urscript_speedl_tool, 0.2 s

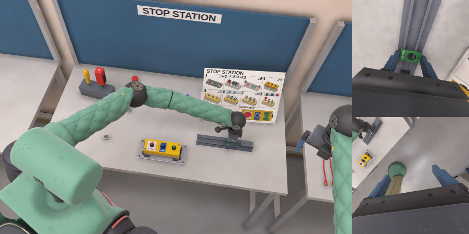R 441 877 424, 0 100 0, 80 0 -59, 110. L 315 1502 823, 1 100 0, 15 0 99, 55. Base. Camera 1525, 1 84 54, 100 -2 0

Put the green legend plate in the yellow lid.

speedl(in_tool([0.000, 0.000, 0.000, 0.00, 0.00, 0.00]), a=5) # right
rq_move(0) # right
speedl(in_tool([0.001, 0.003, -0.002, 0.00, 0.02, 0.00]), a=5) # left
rq_move(157) # left
set_base([0.000, 0.000, 0.00])
